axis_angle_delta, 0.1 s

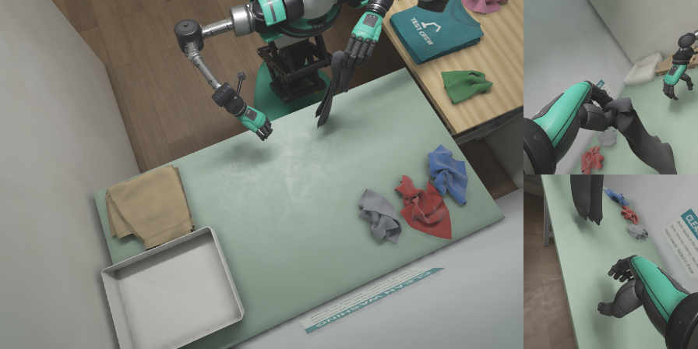R 458 -408 122, -1 0 -100, 71 70 0, 60, tips 15 9 124, 21 84 126, 4 84 125, -12 85 122, -27 87 109. L 481 -102 383, 31 -37 -87, -56 67 -48, 0, tips 17 -48 120, 21 -63 126, 4 -61 125, -12 -54 122, -27 -56 109. Base. Camera 944 -578 1206, -27 10 -96, 40 92 -2

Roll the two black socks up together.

right position: 0.0 0.0 0.0; gripper: 6.0; thumb: 0.0 0.0 0.0; index: 0.0 0.0 0.0; middle: 0.0 0.0 0.0; ring: 0.0 0.0 0.0; little: 0.0 -0.1 0.0
left position: -1.5 -1.4 -0.5; rotation: 0.43 0.66 0.61 0.1; thumb: 0.2 -2.0 -1.1; index: -0.1 2.2 -0.9; middle: 0.0 0.9 -0.4; ring: 0.0 0.0 0.0; little: 0.0 0.0 0.0
